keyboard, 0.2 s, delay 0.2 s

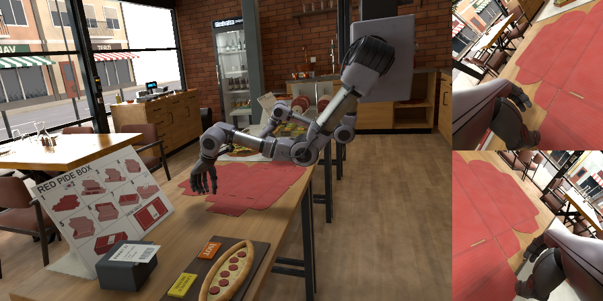R 168 475 1605, 18 98 2, -96 17 21, 45, tips 15 17 124, 23 77 125, 5 77 126, -13 77 122, -34 78 109. L -117 475 1158, 6 98 -17, 60 -17 -78, 45, tips 15 -17 124, 23 -77 125, 5 -77 126, -13 -77 122, -34 -78 109. Base. Camera 1339, -3 27 96, 99 11 0

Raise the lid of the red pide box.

R> f17 s1 L> d1 f16
